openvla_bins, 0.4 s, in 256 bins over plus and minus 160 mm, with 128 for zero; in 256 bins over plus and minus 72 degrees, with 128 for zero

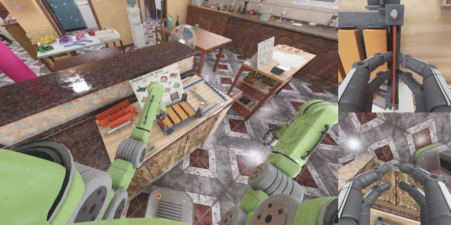R 523 158 588, 0 62 78, -49 68 -54, 16, tips 18 -16 147, 18 16 147, -18 16 147, -18 -16 147. L -65 40 770, 1 61 79, -87 40 -29, 0, tips 18 6 145, 18 -7 146, -18 -7 146, -18 6 146. Base. Camera 1671, 0 -63 -78

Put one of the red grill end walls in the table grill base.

128 128 128 128 128 128 32 128 128 128 128 128 128 128 128 128 128 128 128 128 133 134 128 128 128 0 128 128 128 128 128 128 128 128 128 128 128 128 128 128 128
